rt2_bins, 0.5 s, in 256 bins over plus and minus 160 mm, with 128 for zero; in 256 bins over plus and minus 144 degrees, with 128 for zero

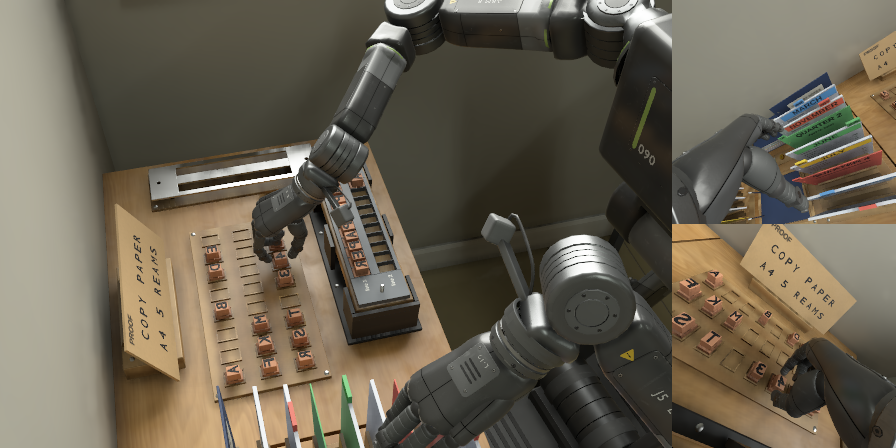R 561 -267 29, 0 0 -100, 99 -15 0, 14, tips 15 26 124, 15 68 125, 7 44 74, -10 40 66, -22 39 60. L 551 229 324, -1 0 -100, -100 0 1, 96, tips 15 12 123, 21 -106 124, 4 -106 125, -13 -107 122, -28 -104 102. Base. Camera 777 508 1015, -25 -61 -75, -93 37 1

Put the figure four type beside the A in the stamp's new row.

0 128 128 128 128 128 128 237 128 133 128 128 123 128 128 128 128 128 128 128 128 128 128 128 128 128 128 128 128 0 128 128 128 128 128 128 128 128 128 128 128 128 128 128 128 128 128 128
